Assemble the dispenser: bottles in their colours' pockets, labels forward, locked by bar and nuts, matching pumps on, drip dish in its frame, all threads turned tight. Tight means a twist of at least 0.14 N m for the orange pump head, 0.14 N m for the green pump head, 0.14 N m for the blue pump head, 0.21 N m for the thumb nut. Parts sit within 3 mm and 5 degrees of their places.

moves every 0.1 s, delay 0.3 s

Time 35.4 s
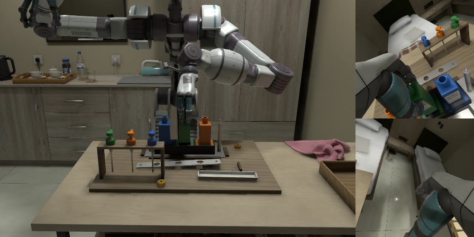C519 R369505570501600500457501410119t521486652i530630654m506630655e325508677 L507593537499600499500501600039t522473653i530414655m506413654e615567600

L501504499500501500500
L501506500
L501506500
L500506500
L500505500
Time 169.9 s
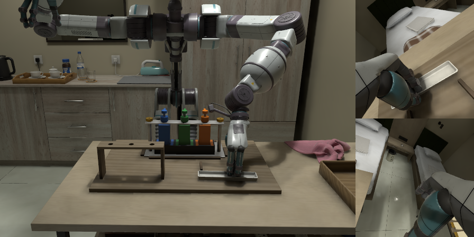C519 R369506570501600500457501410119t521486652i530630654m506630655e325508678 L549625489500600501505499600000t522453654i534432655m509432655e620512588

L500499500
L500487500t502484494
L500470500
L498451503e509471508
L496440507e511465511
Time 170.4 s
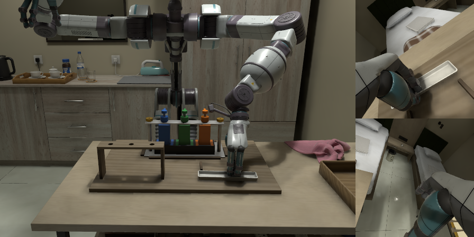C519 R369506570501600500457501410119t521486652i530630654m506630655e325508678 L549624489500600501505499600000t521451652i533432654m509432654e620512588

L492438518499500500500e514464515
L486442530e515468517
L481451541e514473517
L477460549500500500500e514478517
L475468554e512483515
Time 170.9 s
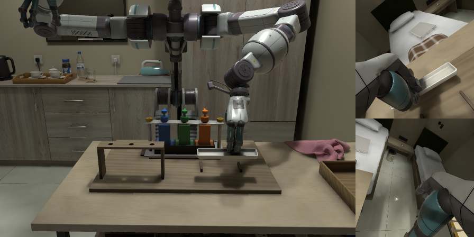C519 R369506570501600500457501410119t521486652i530630654m506630655e325508678 L547598494500600499505501600000t521450652i533432654m509432654e627496595

L473474557500499500500e509485512
L472476558500499500500e506487509
L471480560500500500500e501488505
L471482561500500500500e498487502
L471486561499499500500e494489498
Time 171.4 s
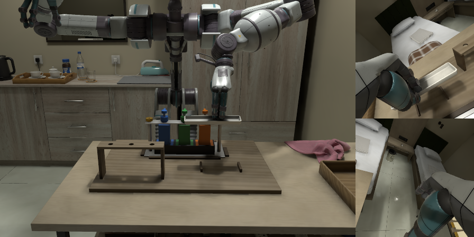C519 R369506570501600500457501410119t521486652i530630654m506630655e325508678 L535579520500600497504503600000t521450652i533432654m509432654e632487602

L471496561e488493491
L472508560e482499484
L477527549500500499500e479511478
L483548535e478527473
L491561518e482538476
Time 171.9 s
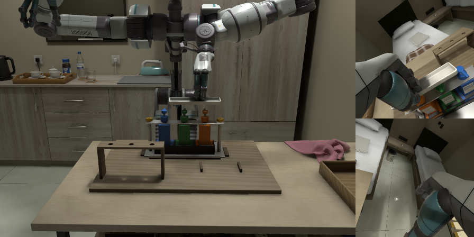C519 R369505570501600500457501410119t521486652i530630654m506630655e325508678 L519574554500600495503505600000t521450652i533432654m509432654e629483600

L497566507e486543481
L500569500e490546485
L501568497e489545487
L500553490500500501500t501485495i499509497e491534492
L499536484e497527497
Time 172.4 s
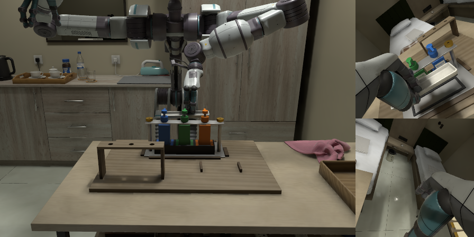C519 R369506570501600500457501410119t521486652i530630654m506630655e325508678 L514600563501600495503505600000t521450652i533432654m509432654e620502589

L499517486e501518501
L500507494
L501500499
hold
hold
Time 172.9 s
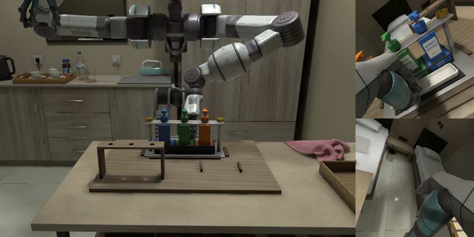C519 R369506570501600500457501410119t521486652i530630654m506630655e325508678 L514620558500600495503505600000t521451653i534433655m509432654e618514587

hold
L499502499496500501500
L498503499493500502500
hold
hold
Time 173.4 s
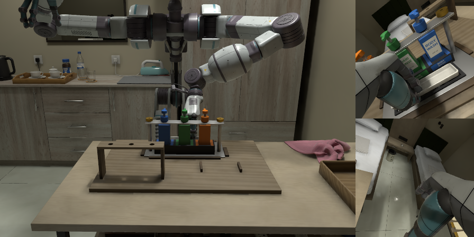C519 R369506570501600500457501410119t521486652i530630654m506630655e325508678 L514620558500600494503506600000t521451653i534433655m509432654e618515587

L500500500499500500500
hold
hold
hold
L500501501496502502500
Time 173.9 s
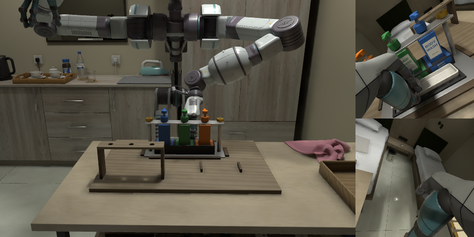C519 R369506570501600500457501410119t521486652i530630654m506630655e325508678 L514621558498599488503512599000t521451653i534433655m509432654e618517587

L501502503493503504500e512517510
L502505503494502503500
L501506501e506515506
L500506499e503511504
L499507500e502510503
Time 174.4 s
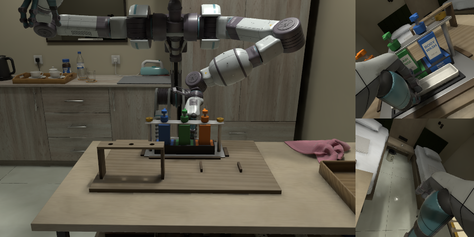C519 R368506570501600500457501410119t521486652i530630654m506630655e325508678 L514622558495598483505518598000t521451653i534433655m509432654e622522590

L500506500e501508502
L500499499e500498500
hold
L500499499
hold
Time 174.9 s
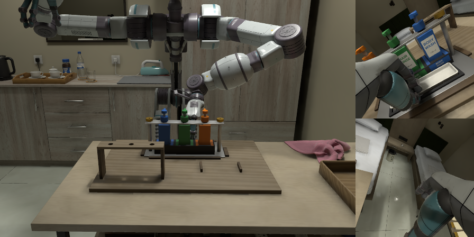C519 R369506570501600500457501410119t521486652i530630654m506630655e325508678 L514623558494598481505519598000t521451653i534433655m509432654e622525591

hold
hold
L500500500t501490497i498505498m500505498
L500499500t500498499i500501499m500501499
Lt500501500i500499500m500499500
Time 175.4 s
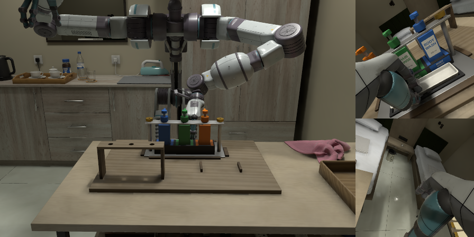C519 R369506570501600500457501410119t521486652i530630654m506630655e325507678 L514623558494598481505519598000t521451653i534433655m509432654e622525591

L500499501
Li500499500m500499500
L500500502t500501500i500499500m500499500
Lt500504500i500496500m500496500
Lt500506500i500493500m500495500
